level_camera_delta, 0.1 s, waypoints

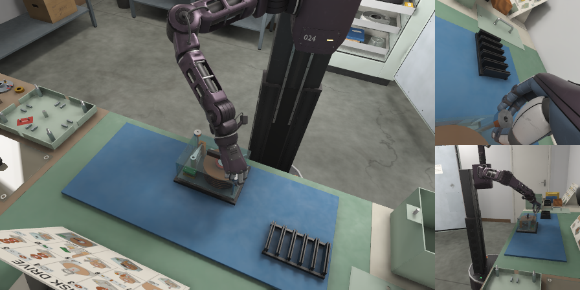R 87 668 476, -1 100 0, 46 0 -89, 20, tips 12 21 104, 20 53 105, 5 54 105, -9 36 47, -18 36 43. Base. Camera 799, 4 74 67, 100 -5 0

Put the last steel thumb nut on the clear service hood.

R500501500500500500509t500496500i500505500m500505500r501499500l500500500 B500500500
